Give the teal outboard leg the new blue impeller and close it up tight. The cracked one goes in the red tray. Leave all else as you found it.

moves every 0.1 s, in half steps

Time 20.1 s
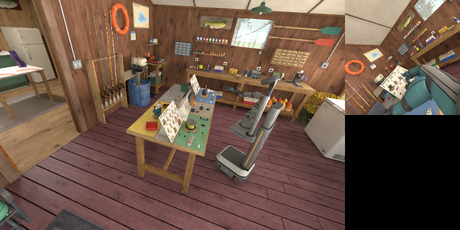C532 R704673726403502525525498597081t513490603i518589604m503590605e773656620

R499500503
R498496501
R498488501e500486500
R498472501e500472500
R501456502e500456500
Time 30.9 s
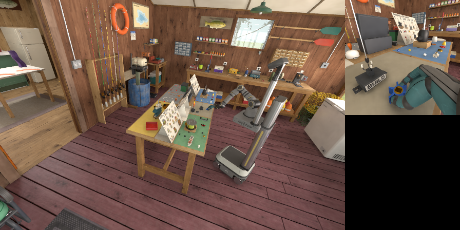C532 R650747704429571503505500600013t513520604i513555605m505537556e733657686

hold
Ri500494499
Rt500506499i500494498
R501498502t501507499m500500499
R501490502i501493498
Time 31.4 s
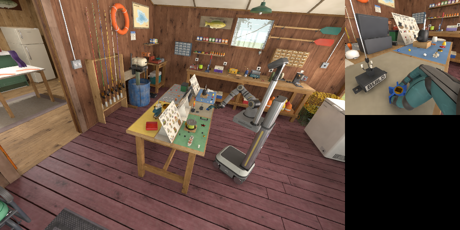C532 R650747704429571503505500600013t513521604i513555605m505537555e733657686

R501480502
R502462499m500501499e515474494
R501444494501498502500i501492498
R501428480499494503500t500505499i500494499
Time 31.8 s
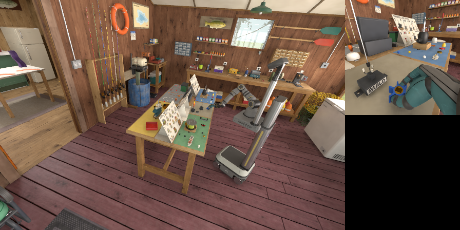C532 R650743704429571503504500600013t513521604i513554605m505538554e735653685

R500418466498488504500m500500501
R499416440499480506500
R501420417498472508500
R500426398498466511500
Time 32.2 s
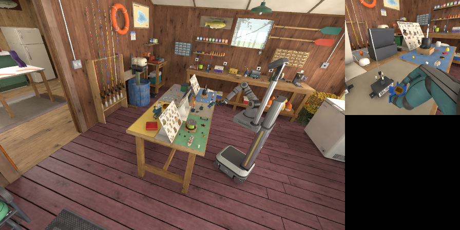C532 R650730697427569497496501600013t513521604i512555606m505537555e740643681

R502430387498462511500t500506499i501493498
R500432381496460512500t500507499i501492498e537454472
R500434378496460512500t501509498i502490497m500500499e537458472
R499434376496460512500t501510498i502490497e535464473
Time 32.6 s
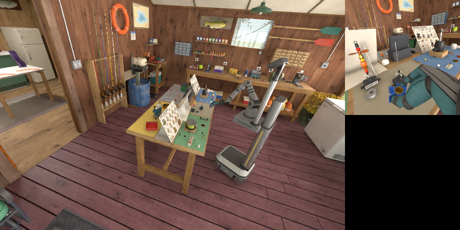C532 R649719678425564481476501597012t513521604i513554605m505537555e745635676

R500436378496460512500t501511497i502489496m500500498e532466473
R500440388498462511500e529470475
R499446401497466509500t500511497i501489497e524476478
R499458425497474507500e519484485
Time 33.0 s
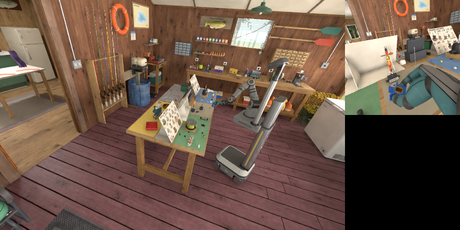C532 R649710659427559465457500590008t513524604i513552604m505537553e749630672

R498470445499480506500t500508498i501492498
R500482468t501508498i501492498
Rt501509498i501491497
R499496496498498501500
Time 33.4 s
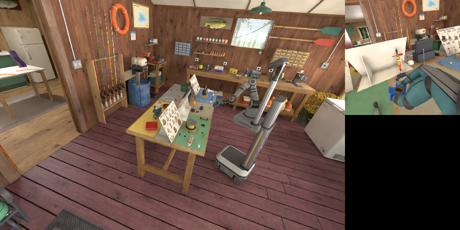C532 R649706652429558459450500586007t512524604i513551605m505537553e751629670

R500498500
Rt502510498i502490497
hold
hold
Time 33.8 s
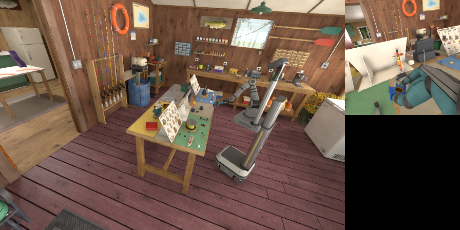C532 R649706652429557458449500586007t513525604i514551605m505537553e751629671

Rt501511497i501489497
hold
hold
R499498503
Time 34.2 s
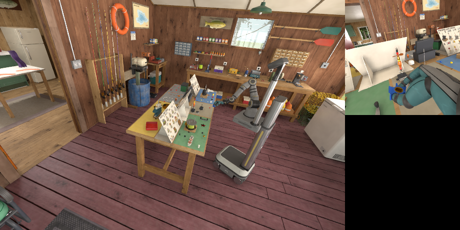C532 R649706652429557458449500586006t513525604i513550605m505537553e751629671

hold
hold
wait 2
B500501504
B500502512
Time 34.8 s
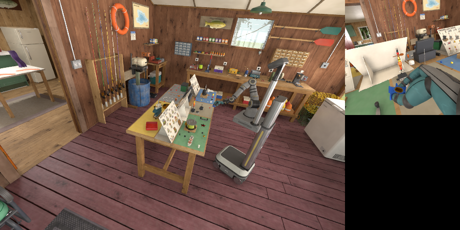C532 R649706651430557458449500586006t513525604i513550605m505537553e751629670

B500504522
B500506531
B500508540
B501510548
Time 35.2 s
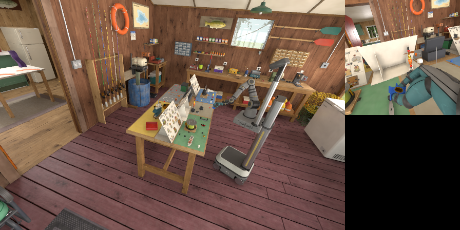C532 R644706638434557451441500581006t513525604i513550605m505537553e745629667

B501511556
B500513562
B500514569
B500515575
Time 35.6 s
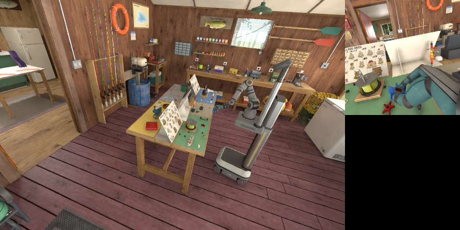C532 R639706611444557440427500569006t513525604i513550605m505537553e734629659

B500516580
B499517583
B500517585
B500517587
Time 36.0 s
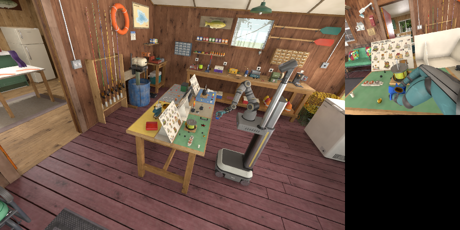C532 R640706576459557429413500550006t513525604i513550605m505537553e721629645

B500517588
B499518588
B500517586
B500517584
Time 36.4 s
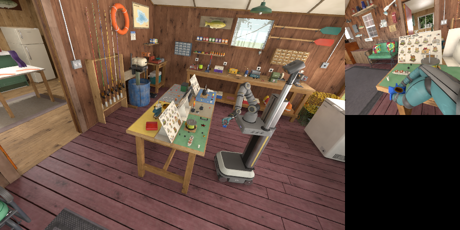C532 R649706541478557421404500527006t513525604i513550605m505537553e711629627

B500516581
B500515576
B500514571
B500513565
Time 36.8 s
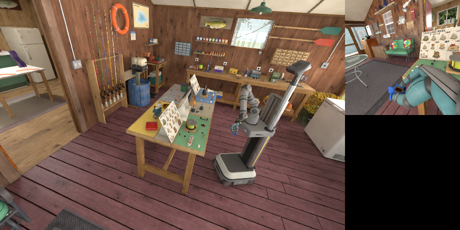C532 R664706513495557418400500506006t513525604i513550605m505537553e706629610

B500512558
B500510550
B500508542
B500507534
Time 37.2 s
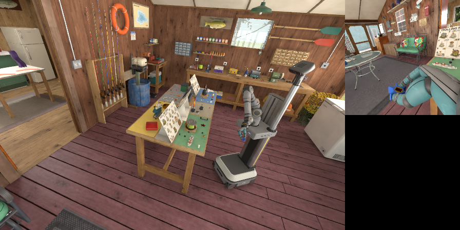C532 R677706497506557418400500492006t513525604i513550605m505537553e705629598

B500505525
B500503515
hold
hold
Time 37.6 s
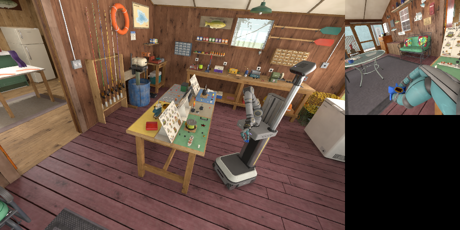C532 R681706493510557419401500488006t513525604i513550605m505537553e705629594

B500500500
B501502500
B505506500
B509511500
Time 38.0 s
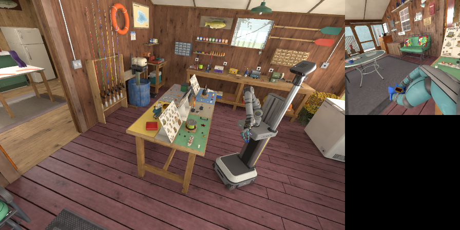C532 R680705492510557418401500488006t513525604i513550605m505537553e705629593

B514517500
B519523500
B524529500
B528534500
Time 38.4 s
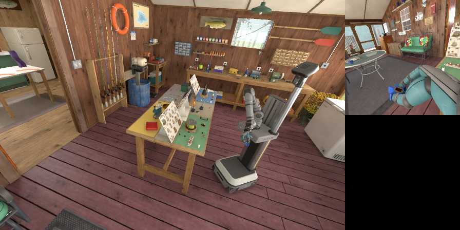C532 R676706480510557418401500488006t513525604i513550605m505537553e701629582

B532539500
B536543500
B539547500
B542551500
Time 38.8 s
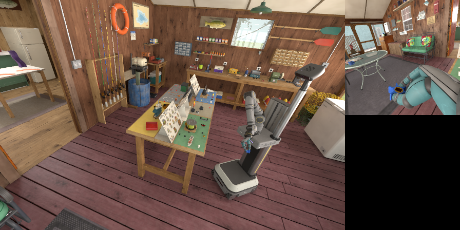C532 R667706458510557418401500488006t513525604i513550605m505537553e693629562

B544554500
B546556500
Rt499510497i502489496 B547558500
B548559500
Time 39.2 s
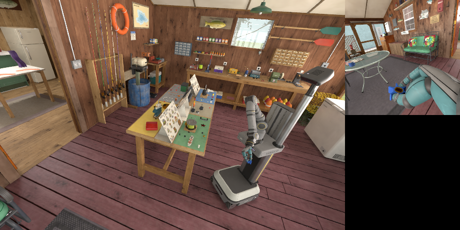C532 R657706430510557418401500488006t512525604i513550605m505537553e683629534

B549560500
B549560500
B548559500
Rt502511497 B547557500
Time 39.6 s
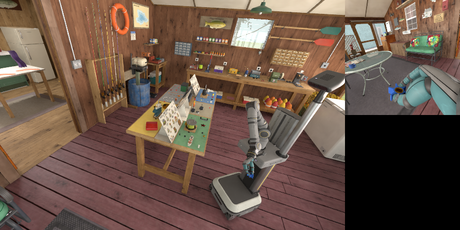C532 R646706400510557419401500488006t512525604i513550605m505537553e672629505

B546556500
B544553500
B541550500
B538546500
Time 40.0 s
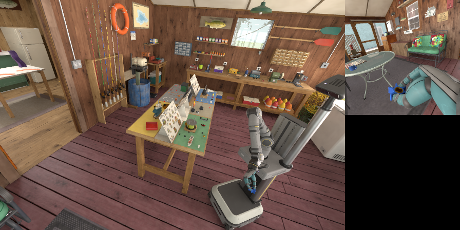C532 R636706375510557419401500488006t512525604i513550605m505537553e662629479

B535543500
B531538501
B527533501
B522527500
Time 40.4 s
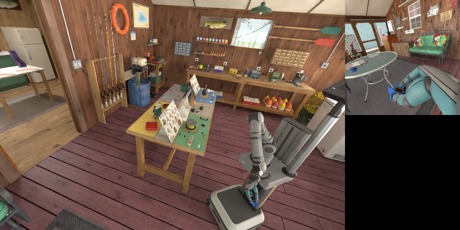C532 R630706356510557419401500488006t512525604i513550605m505537553e654629459

B518522500
B513516500
B509511500
hold
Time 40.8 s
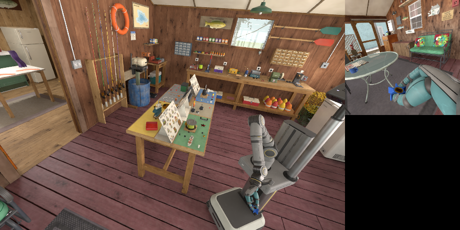C532 R627706349510557419401500488006t512525604i513550605m505537553e651629451

B503503496
B505506490
B509512483
B513517476
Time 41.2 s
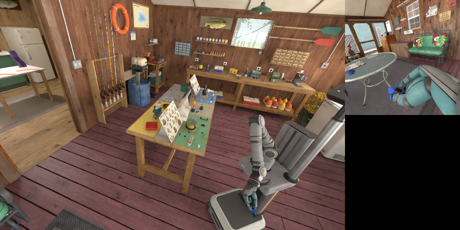C532 R622706348507557418400500492006t512525604i513550605m505537553e650629449

B517521468
B521525461
B525530454
Rt503511497 B529534448
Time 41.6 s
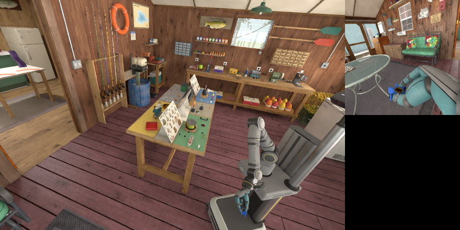C532 R607706346497557418400500503006t512525604i513550605m505537553e646629443

B532538442
B536542436
B539545431
B542547426
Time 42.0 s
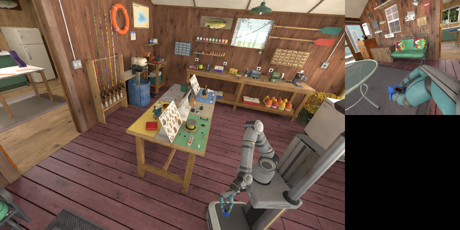C532 R581706344482557420402500521006t514525604i513550605m505537553e638629433

B544550422
B546552418
B548554415
B550555413
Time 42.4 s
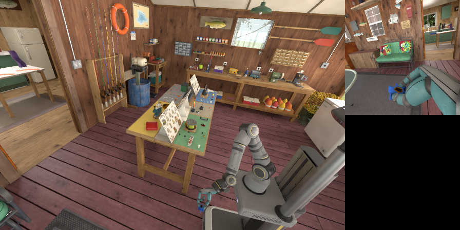C532 R548706350464557426410500544006t514525604i513550605m505537553e625629423

B551556412
B551557411
B551557410
B552557409
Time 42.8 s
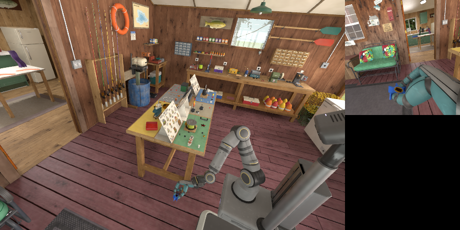C532 R516706365447557437424500565006t514525604i513550605m505537553e608629416

B552557410
B551558410
B548556414
B547553417
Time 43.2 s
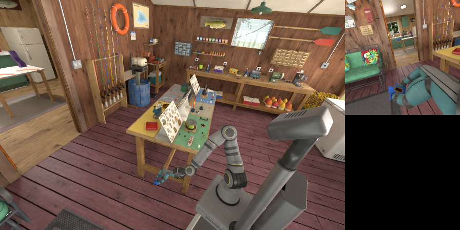C532 R488705387433557453442500582006t514525604i513550605m505537553e590628412

Rt500511497 B546551421
B544548424
B541546428
B538543433
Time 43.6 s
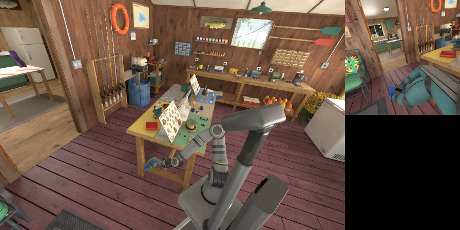C532 R470705411424557468461500592006t513525604i513550605m505537553e574628414

B534540439
B531536444
B527532450
B524528457
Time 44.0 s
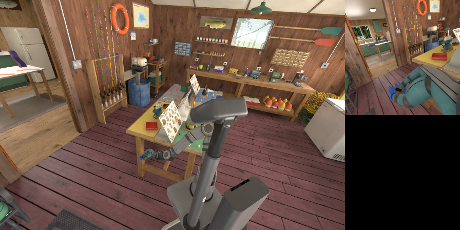C532 R460706430420557480475500597006t513525604i513550605m505537553e563628417

B520524464
B516519471
B511514478
B507509486
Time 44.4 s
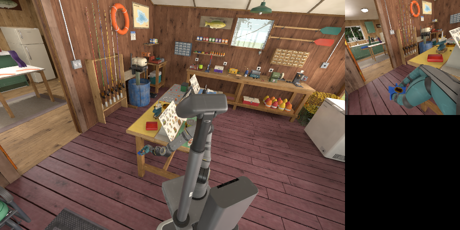C532 R456705440419557486483500599006t513525604i513550605m505537553e557628420

B504505493
B502503498
B504505500
B507509500
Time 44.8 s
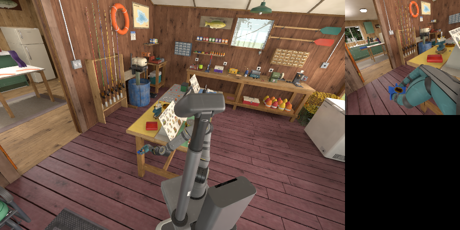C532 R455705442419557487484500599006t513525604i513550605m505537553e556628421

B511515500
B515519500
B518524500
B522528500
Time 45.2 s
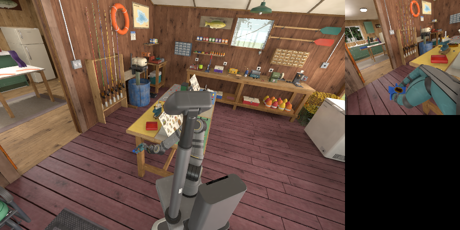C532 R445705445419557486484500599006t513525604i513550605m505537553e546628423

B525532500
B528536500
B531540499
B534543499
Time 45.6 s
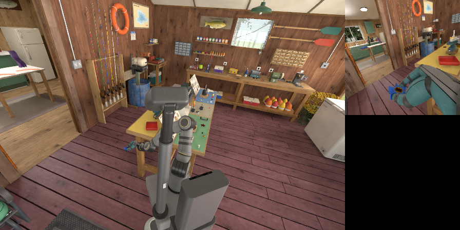C532 R426705450419557487484500599006t513525604i513550605m505537553e529628428

B536547500
B538550500
B541553499
B543555499
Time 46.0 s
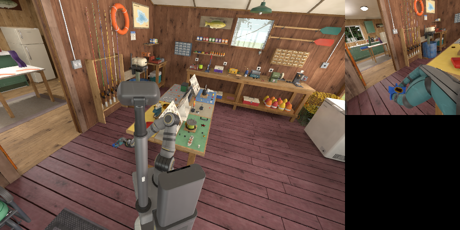C532 R402705458419557487484500599006t513525604i513550605m505537553e505628436

B544557500
B545559500
B547560499
B548561499
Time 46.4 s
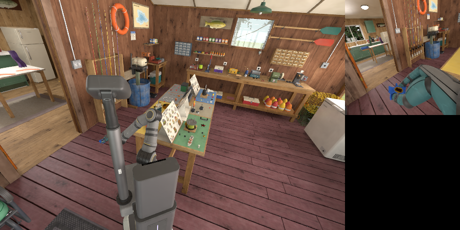C532 R373705466419557487484500599006t513525604i513550605m505537553e476628444

B549562499
B549563499
B549563499
B548563500
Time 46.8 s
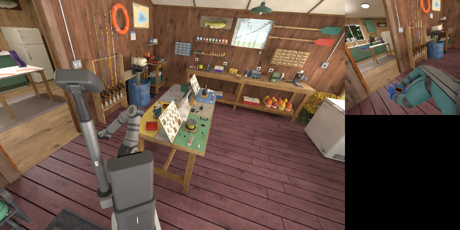C532 R342705476419557487484500599006t513525604i513550605m505537553e446628453

B548562500
B547561500
B547560499
B545558499
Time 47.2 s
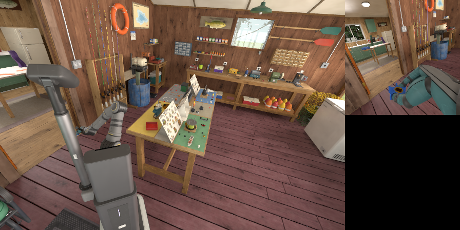C532 R312705485419557487485500599006t513525604i513550605m505537553e416628462

B544556499
B542554500
B540552500
B537549499
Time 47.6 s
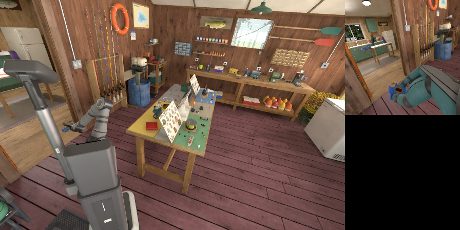C532 R285706493419557487485500599006t513525604i513550605m505537553e389628470

B535545499
B532541500
B530538500
B527535500
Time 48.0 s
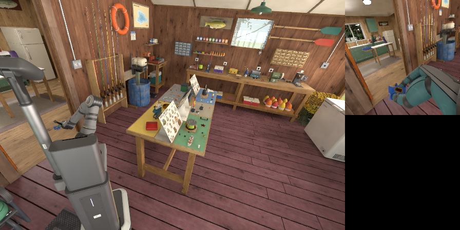C532 R265705499419557487485500599006t513525604i513550605m505537553e368628477

B524531499
B520526500
B516521500
B513517500
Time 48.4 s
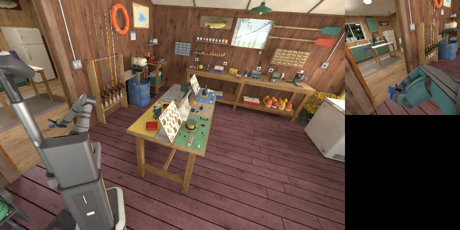C532 R253705503419557487485500599006t513525604i513550605m505537553e354628481

B510513499
B506508500
B503504500
B502503495
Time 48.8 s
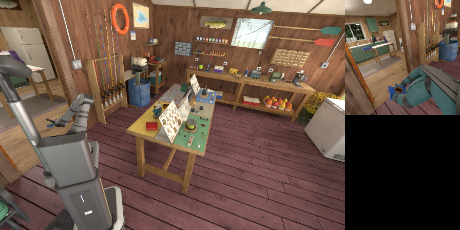C532 R250705504419557487485500599006t513525604i513550605m505537553e350628482

B504507487
B508512477
B511518467
B514524456
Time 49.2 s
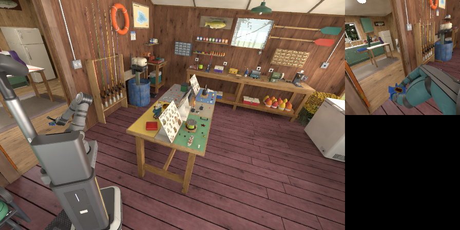C532 R248706514418557493492501600006t513525604i513550605m505537553e348628483

B517529448
B521532441
B525535435
B528538428
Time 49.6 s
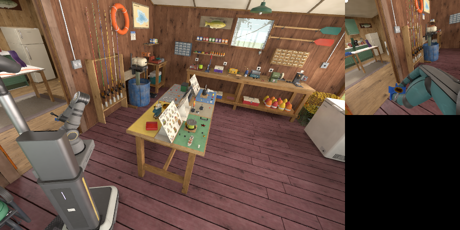C532 R249706533418557508509500600006t513525604i513550605m505537553e343627485

B531541423
B532543419
B533544416
B533545413
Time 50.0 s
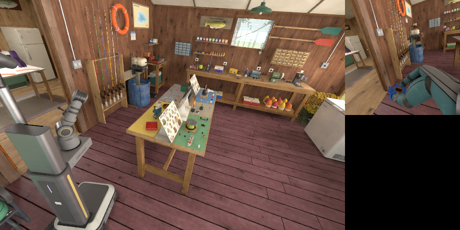C532 R255706560422557526532500595006t513525604i513550605m505537553e336627491

B534546413
B533546414
B532545415
B531543418
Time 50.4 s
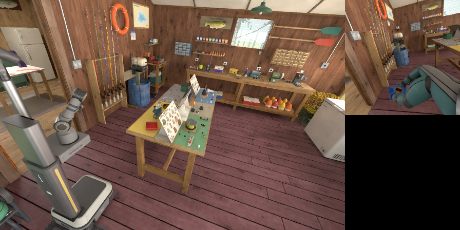C532 R267706585431557544554500584006t513525604i513550605m505537553e330627499

B530541422
B527538428
B525535434
B521532442
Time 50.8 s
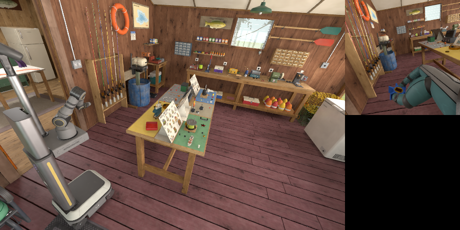C532 R280706603441558557570500572006t513525604i513550605m505537553e326628507

B519528449
B515522457
B512517467
B508513477
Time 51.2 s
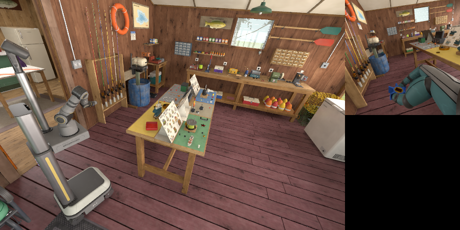C532 R292706613448557563577500563006t513525604i513550605m505537553e326628511

B505508487
R501498494
hold
hold
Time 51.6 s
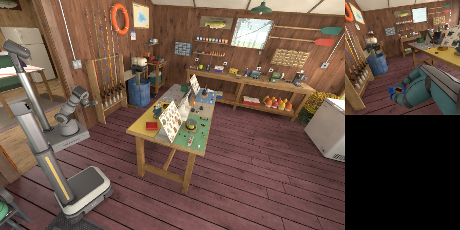C532 R293706613449557564578500562006t513525604i513550605m505537553e326628512

hold
hold
hold
hold
B501502498
